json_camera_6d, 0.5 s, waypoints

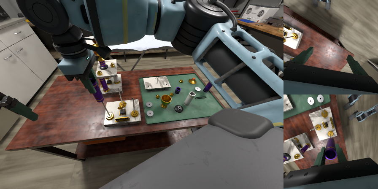R -174 -31 342, 0 65 76, 7 76 -65, 31. L -386 87 271, 0 65 76, -90 33 -28, 110. Base. Head -26 49. Camera 507, 0 -65 -76
{"right": {"position": [-0.174, -0.031, 0.342], "rotation": [0.998, -0.053, 0.045, 0.069, 0.759, -0.648], "gripper": 0.031}, "left": {"position": [-0.386, 0.087, 0.271], "rotation": [0.436, 0.682, -0.588, -0.900, 0.330, -0.285], "gripper": 0.110}, "base": [0.000, 0.000, 0.000], "head": [-0.451, 0.859]}

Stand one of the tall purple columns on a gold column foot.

{"right": {"position": [-0.175, 0.023, 0.409], "rotation": [0.998, -0.053, 0.045, 0.069, 0.759, -0.648], "gripper": 0.025}, "left": {"position": [-0.386, 0.087, 0.271], "rotation": [0.436, 0.681, -0.588, -0.900, 0.330, -0.285], "gripper": 0.110}, "base": [0.000, 0.000, 0.000], "head": [-0.451, 0.859]}
